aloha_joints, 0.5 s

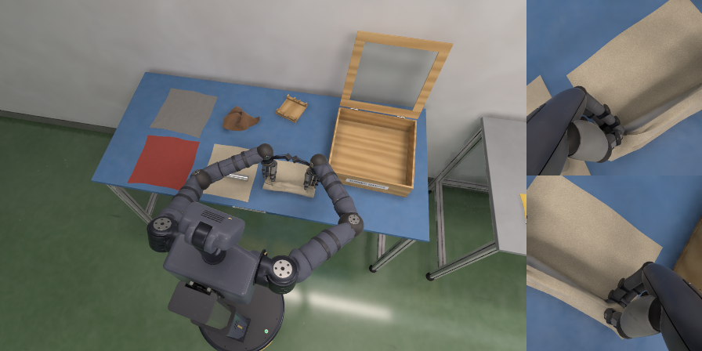R joints 79 38 -88 78 85 -79 37, 562 -197 902, -56 4 -83, 83 9 -55, 0, tips 15 42 123, 21 55 126, 4 55 125, -13 50 122, -28 52 109. L joints 64 6 -62 70 56 -96 63, 548 -30 902, -54 -16 -83, -83 -9 55, 0, tips 16 -47 121, 20 -54 126, 4 -56 125, -12 -48 122, -28 -50 109. Torso joints 703. Base. Camera -147 -277 2341, 43 18 -88, 33 -94 -4
[1.114, 0.109, -1.081, 1.228, 0.971, -1.681, 1.103, 0.00, 0.016, -0.047, 0.121, 0.020, -0.054, 0.126, 0.004, -0.056, 0.125, -0.012, -0.048, 0.122, -0.028, -0.050, 0.109, 1.386, 0.668, -1.530, 1.369, 1.476, -1.373, 0.654, 0.00, 0.015, 0.042, 0.123, 0.021, 0.055, 0.126, 0.004, 0.055, 0.125, -0.013, 0.050, 0.122, -0.028, 0.052, 0.109, 0.703, 0.000, 0.000, 0.000]

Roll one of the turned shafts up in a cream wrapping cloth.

[1.121, 0.096, -1.073, 1.185, 0.983, -1.681, 1.079, 0.00, 0.018, -0.063, 0.112, 0.020, -0.038, 0.119, 0.005, -0.048, 0.122, -0.012, -0.048, 0.122, -0.027, -0.050, 0.109, 1.386, 0.645, -1.528, 1.324, 1.491, -1.389, 0.630, 0.00, 0.016, 0.051, 0.120, 0.021, 0.048, 0.123, 0.004, 0.053, 0.124, -0.013, 0.050, 0.122, -0.028, 0.052, 0.109, 0.703, 0.000, 0.000, 0.000]
